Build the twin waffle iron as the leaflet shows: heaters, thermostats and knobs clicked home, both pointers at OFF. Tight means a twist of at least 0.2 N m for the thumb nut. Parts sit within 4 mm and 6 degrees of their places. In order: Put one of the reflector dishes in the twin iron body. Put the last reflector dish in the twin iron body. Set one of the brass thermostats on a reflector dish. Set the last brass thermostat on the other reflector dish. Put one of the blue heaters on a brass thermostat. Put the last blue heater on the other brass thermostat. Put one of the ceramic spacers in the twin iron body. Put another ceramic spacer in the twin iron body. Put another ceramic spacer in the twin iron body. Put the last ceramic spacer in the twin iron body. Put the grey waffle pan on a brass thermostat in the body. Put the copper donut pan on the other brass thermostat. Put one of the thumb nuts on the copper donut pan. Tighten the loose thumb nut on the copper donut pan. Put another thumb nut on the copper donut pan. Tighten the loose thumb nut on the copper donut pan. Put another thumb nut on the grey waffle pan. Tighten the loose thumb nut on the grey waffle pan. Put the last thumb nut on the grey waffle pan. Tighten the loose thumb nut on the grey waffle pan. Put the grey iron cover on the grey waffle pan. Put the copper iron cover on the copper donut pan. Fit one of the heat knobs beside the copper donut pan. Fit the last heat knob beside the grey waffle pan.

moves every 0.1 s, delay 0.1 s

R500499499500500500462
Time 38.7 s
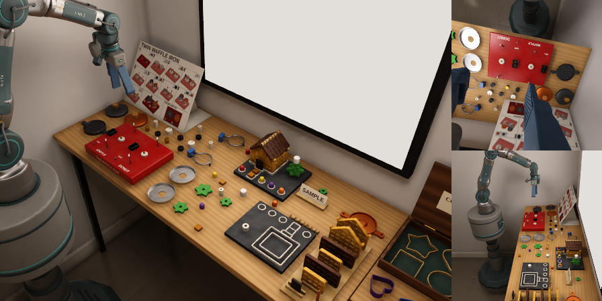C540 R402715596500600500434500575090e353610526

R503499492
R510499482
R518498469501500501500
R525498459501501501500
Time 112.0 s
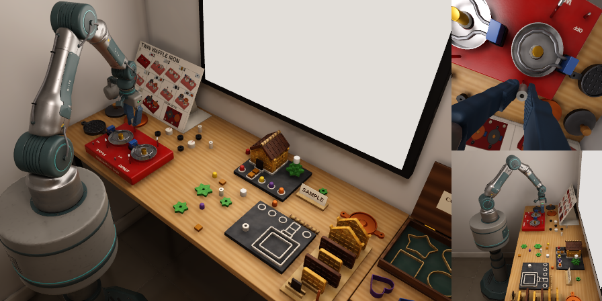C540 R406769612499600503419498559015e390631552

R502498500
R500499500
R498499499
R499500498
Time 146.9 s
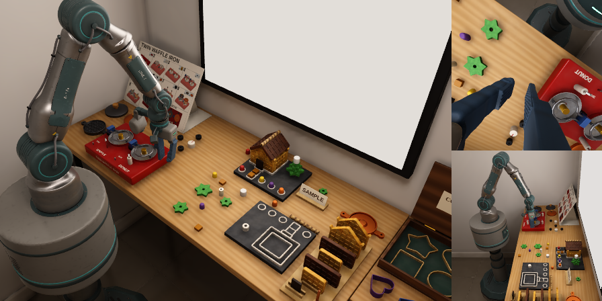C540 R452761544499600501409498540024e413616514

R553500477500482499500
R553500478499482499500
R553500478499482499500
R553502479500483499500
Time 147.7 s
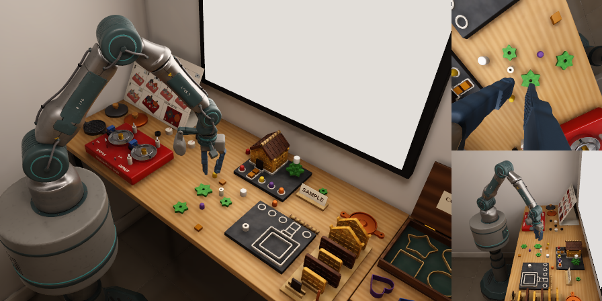C540 R493765527498600501400498496024e436628506

R518529492499492498500
R507526497499494498500
R502519499500496499500
R500510500
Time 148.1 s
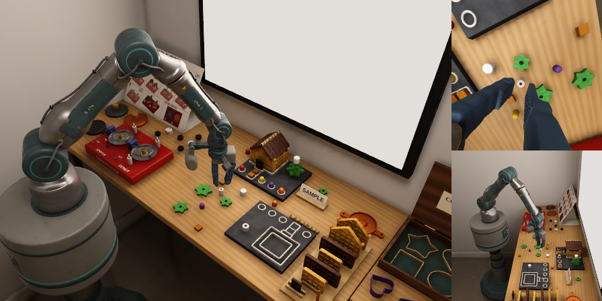C540 R498776525499600500401499486024e444636507

hold
hold
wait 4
R498499501
hold
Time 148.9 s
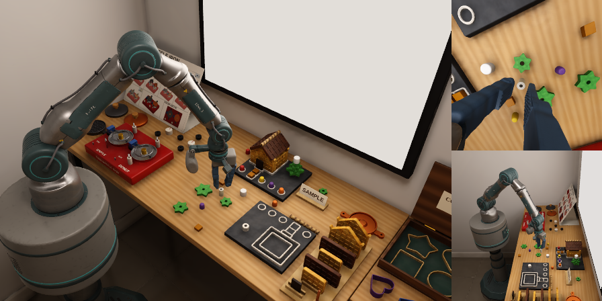C540 R498777525499600501401499486024e444637507

hold
hold
R499504502499505499500
R499511504499509499500
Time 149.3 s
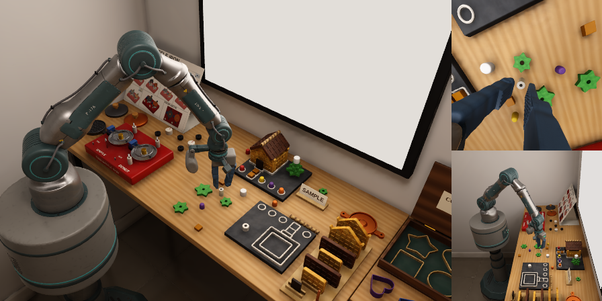C540 R498777525499600500401500486024e444637507

R498519504
R498523501500503500500
R499521500
R498515500
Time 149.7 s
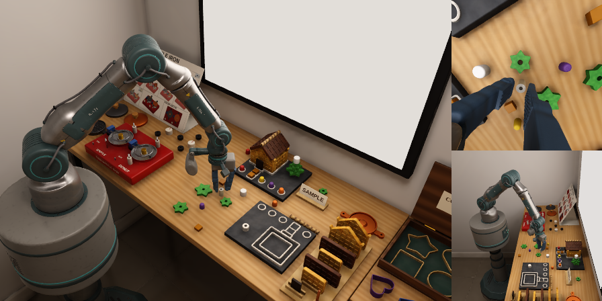C540 R498785526500600500400500494024e448643510

R498507500
R498502500
hold
R499498500500501500483
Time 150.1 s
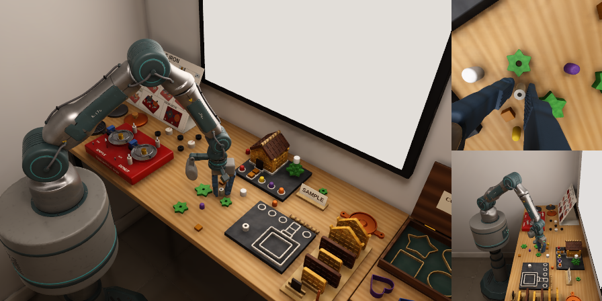C540 R498789527500600500400500494024e449644510

hold
hold
hold
hold
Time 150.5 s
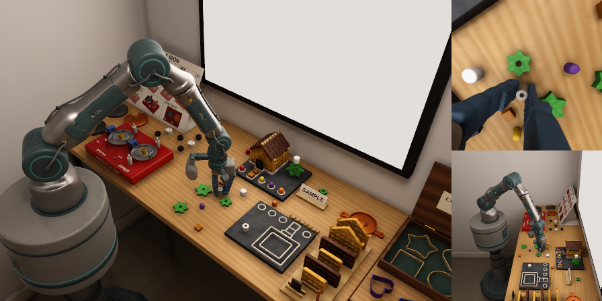C540 R498789527500600500400500495015e449644510

hold
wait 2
R499486500
R498471500
R496454502500502499500
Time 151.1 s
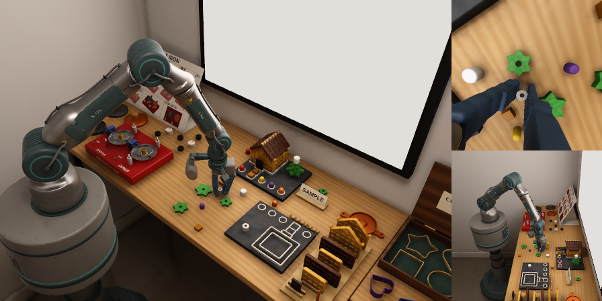C540 R498786527500600500400500495015e447641509

R491446504500504500500
R481445510500506500500
R470452515500507501500
R457468521500507501500
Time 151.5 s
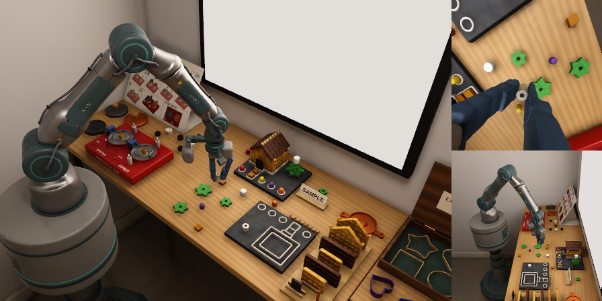C540 R493765529501600500400501501015e433627507

R449482525500508501500
R445494527500508501500
R444498528500509501500
R444500528500509501500
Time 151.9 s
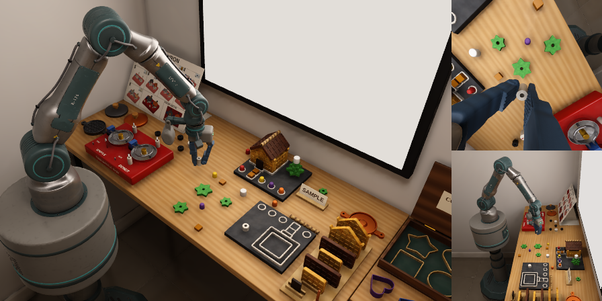C540 R473759539500600500401500513015e421619512

R443499527500509501500
R443499527501510501500
R444499527501510501500
R444499528501510501500
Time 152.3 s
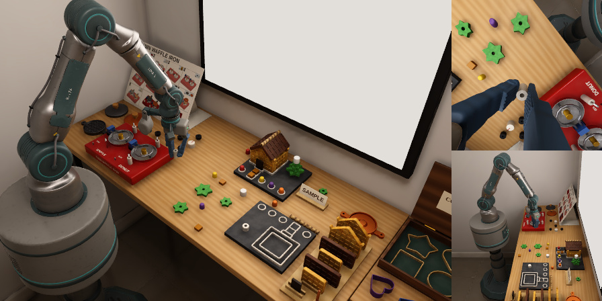C540 R451759550500600500403500526015e409616517

R444499528500510501500
R444500528500510501500
R444500527501509501500
R444500527501509501500
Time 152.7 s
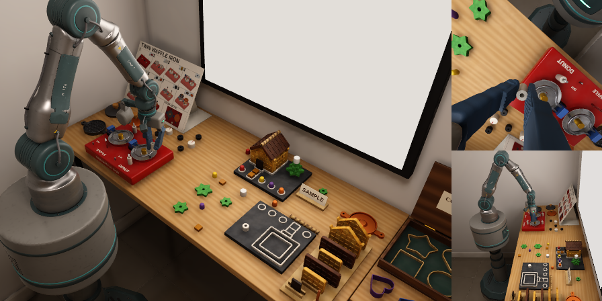C540 R429759562500600499408500539015e398614522

R444499527501509501500
R444499528501509501500
R445500528501508501500
R446500527501507501500
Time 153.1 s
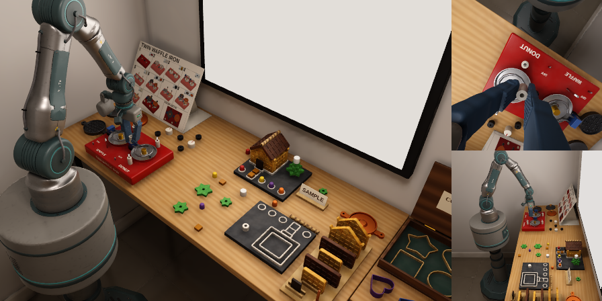C540 R407759573500600500413500550015e387614527

R447501526501507501500
R453502523501506501500
R461505519501504501500
R475509512500502501500
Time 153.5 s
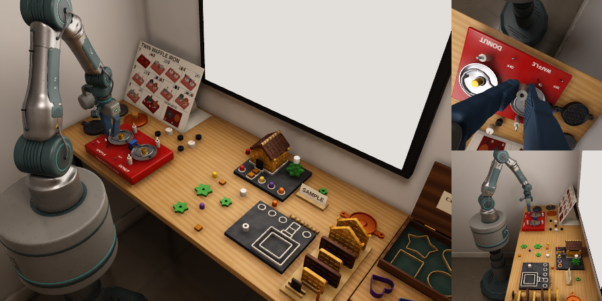C540 R387760583500600500418500557015e378616533

R486511506500502501500
R495507502
hold
R500499499
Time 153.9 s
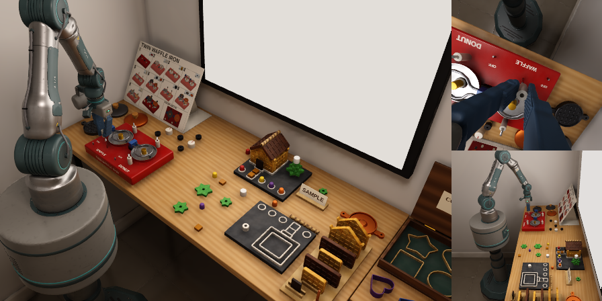C540 R382763586499600500419499559015e377618537

hold
hold
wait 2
R501499497
hold
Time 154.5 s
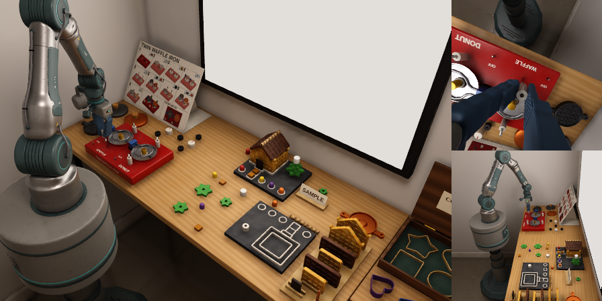C540 R382763586499600500419499559015e377618537

hold
hold
R500501498501500500500
R501504498502499499500
R501506498
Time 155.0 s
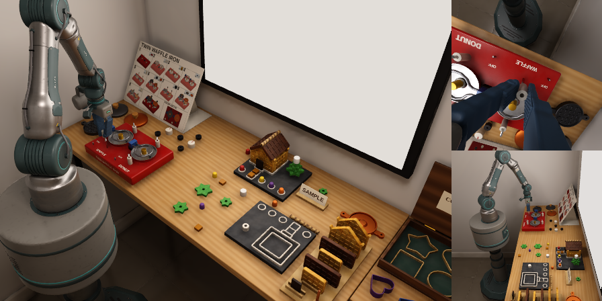C540 R382764585499600501419498559015e377618537

R500506499
R500505499501500500500
R500505498
R500503498
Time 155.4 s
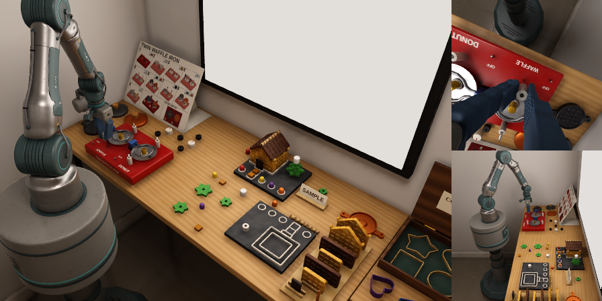C540 R382767586500600503419498559015e378619539

R500502498
R501501498
hold
R500500499
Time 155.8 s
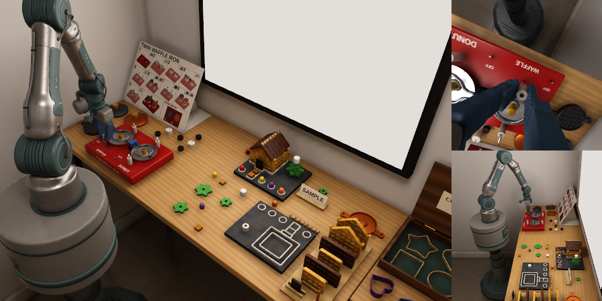C540 R383768585500600503419498558015e378620540

R499500500
R499500499
R499500497
R501499497
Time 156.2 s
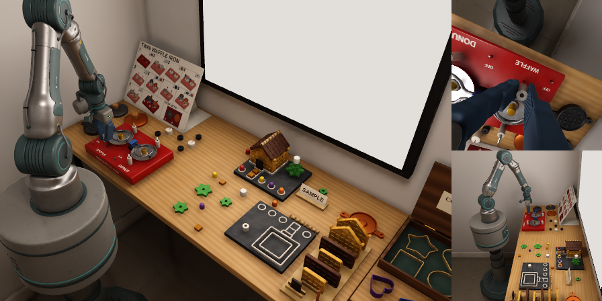C540 R382769586500600503419498559015e378620540

R502499500
R500499500
R498499499
R499500498
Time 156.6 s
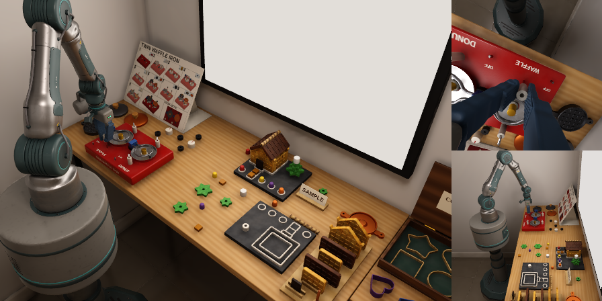C540 R382769586499600503419498559015e378620540

R500501498
R501501498
hold
hold
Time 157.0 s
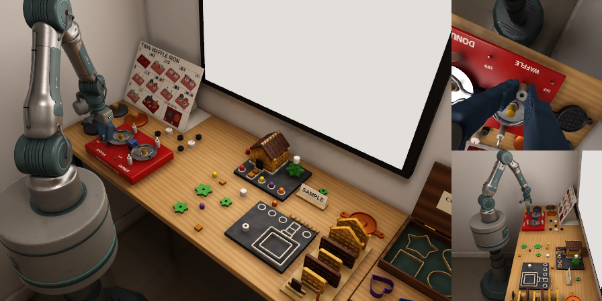C540 R382769585500600503419498558015e378620541

hold
R500504499
R500509499
R500514499
R500515498
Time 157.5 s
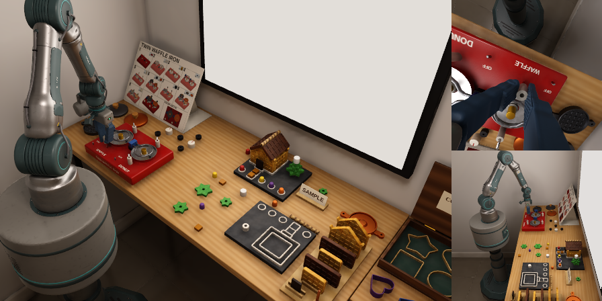C540 R382772585500600503419498559015e378623544

R500514498
R500510498
R500505498
R500501498500500500510
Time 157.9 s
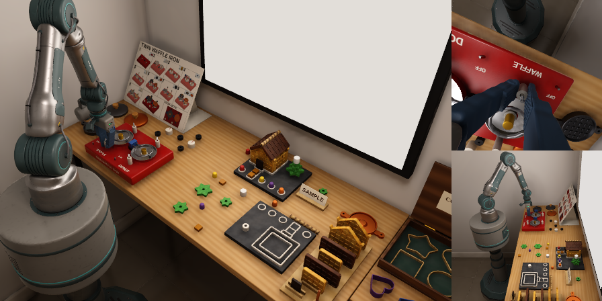C540 R382777585500600503419498558015e378626547

R500499498500500500509
hold
hold
hold
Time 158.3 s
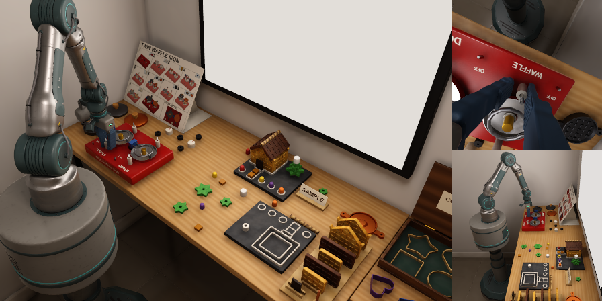C540 R382778586500600502419498558024e378626547

hold
R499499499
R499496500
R499485500
R498472501
R495463509500498500500
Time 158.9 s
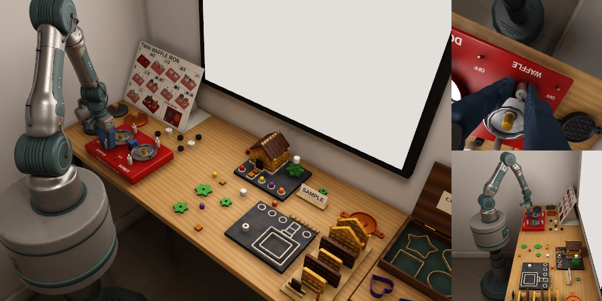C540 R382774586500600502419498559024e378623543

R490462520500494500500
R484473536500488500500
R478487547499483500490
R475497554499480500500
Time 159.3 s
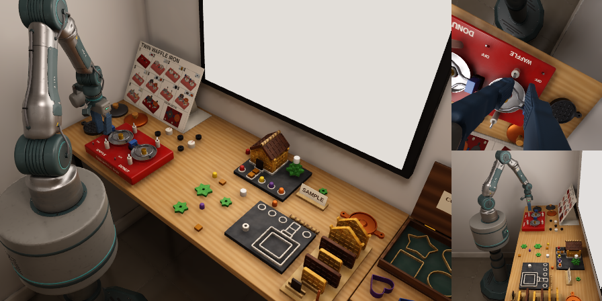C540 R377762596500600502413498549024e374621542

R475499555500478500500
R475501553500477500500
R475504552500477500500
R476511551500478501500
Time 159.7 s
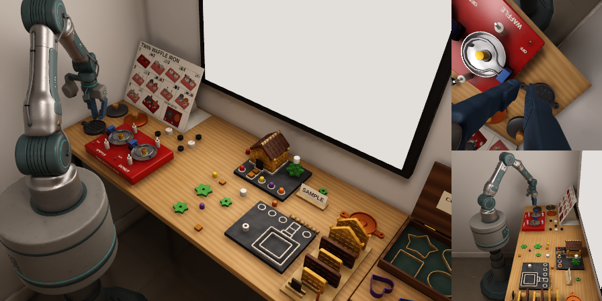C540 R367762619500600500402500520014e368631554

R478518547501480501500
R484526536501484500500
R489529523501488500500
R494526511501492500500
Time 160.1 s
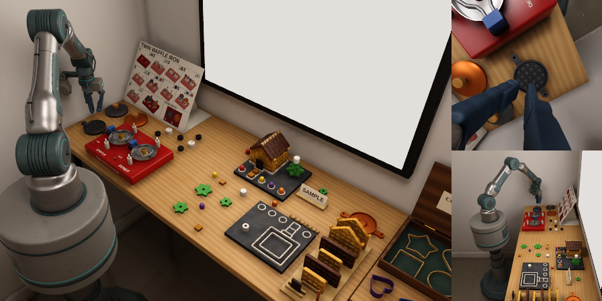C540 R360771636500600499400500494014e365645566

R498519504501495501500
R500510500501497500500
hold
hold
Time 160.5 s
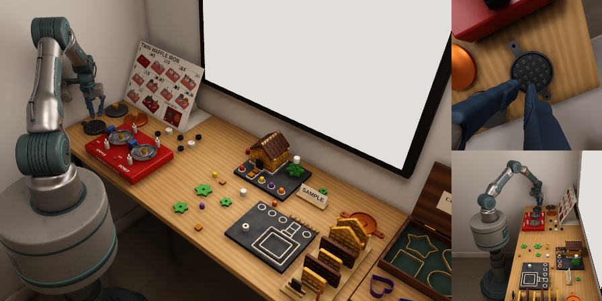C540 R359778639500600500401500487014e364650568

hold
hold
R499504499
R499510499
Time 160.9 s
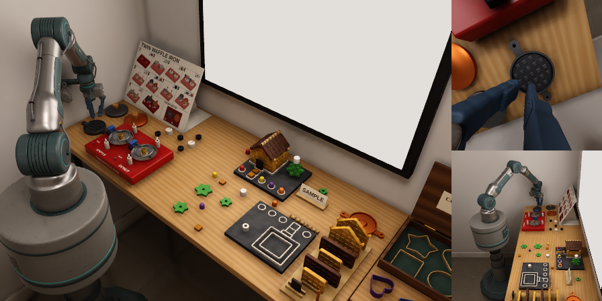C540 R359778639500600500401500488014e364650568

R498516499500501500500
R499516499
R499514499
R499510499
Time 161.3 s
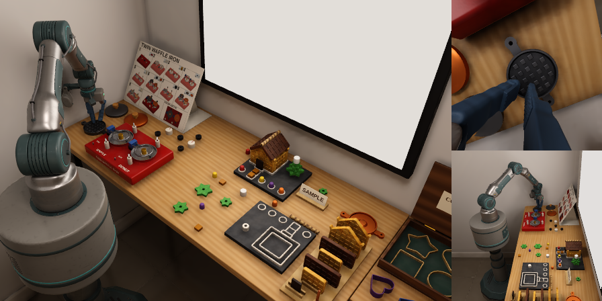C540 R358785639500600500401500488014e364654571

R499505500
R498500502
R497498505
R496498507
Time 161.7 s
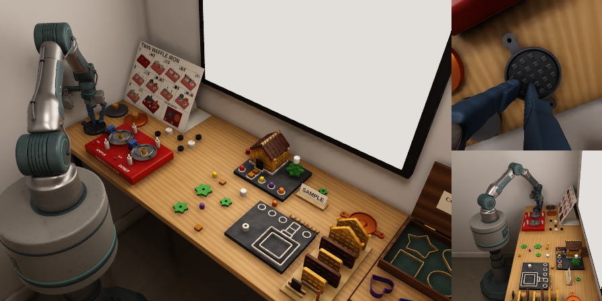C540 R358787640500600501401500487014e363656572

R495498508
R495498508
hold
hold
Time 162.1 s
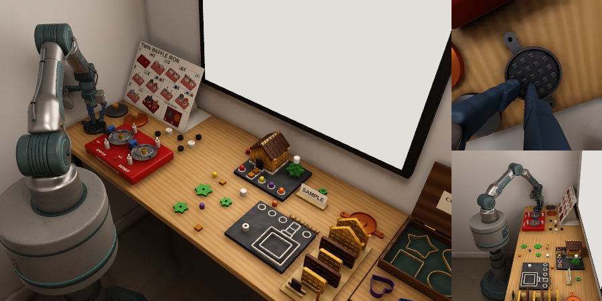C540 R358787641499600503401499485014e363656572

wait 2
R497497502
R497494501
R497486501497507500500
R497477500496511502500
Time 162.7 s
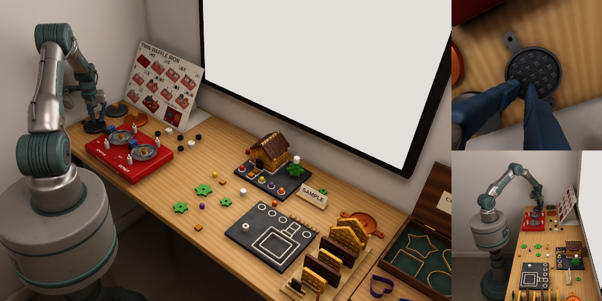C540 R357787641498600503401499485014e364655571

R500466496496521506500
R503464491496531511536
R509472485498535513500
R514486479500533513500
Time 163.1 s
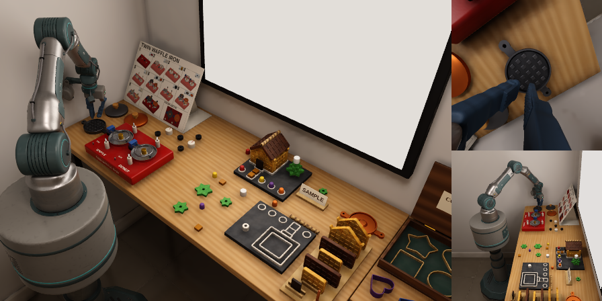C540 R358776639487599504402487514014e369646566

R515495478502528511500
R513498480502523509500
R509502485502516506500
R506504490502510504500
